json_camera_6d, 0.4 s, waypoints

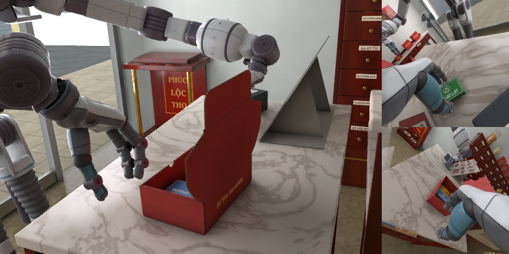R -132 92 675, 27 94 22, 52 -33 79, 60, tips 21 18 153, 30 98 155, 6 98 154. L 164 -23 1288, 8 96 26, 82 -21 53, 69, tips 21 -14 153, 30 -103 155, 6 -103 154. Base. Camera 482, -6 -93 -36
{"right": {"position": [-0.132, 0.092, 0.675], "rotation": [-0.810, 0.104, 0.576, 0.518, -0.332, 0.788], "gripper": 0.060, "thumb": [0.021, 0.018, 0.153], "index": [0.030, 0.098, 0.155], "middle": [0.006, 0.098, 0.154]}, "left": {"position": [0.164, -0.023, 1.288], "rotation": [-0.560, -0.171, 0.811, 0.825, -0.209, 0.525], "gripper": 0.069, "thumb": [0.021, -0.014, 0.153], "index": [0.030, -0.103, 0.155], "middle": [0.006, -0.103, 0.154]}, "base": [0.000, 0.000, 0.000]}

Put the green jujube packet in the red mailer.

{"right": {"position": [-0.133, 0.091, 0.675], "rotation": [-0.810, 0.104, 0.577, 0.518, -0.333, 0.788], "gripper": 0.060, "thumb": [0.021, 0.018, 0.153], "index": [0.030, 0.097, 0.155], "middle": [0.006, 0.098, 0.154]}, "left": {"position": [0.164, -0.016, 1.290], "rotation": [-0.555, -0.172, 0.814, 0.827, -0.215, 0.519], "gripper": 0.039, "thumb": [0.021, -0.023, 0.153], "index": [0.030, -0.091, 0.155], "middle": [0.006, -0.092, 0.154]}, "base": [0.000, 0.000, 0.000]}
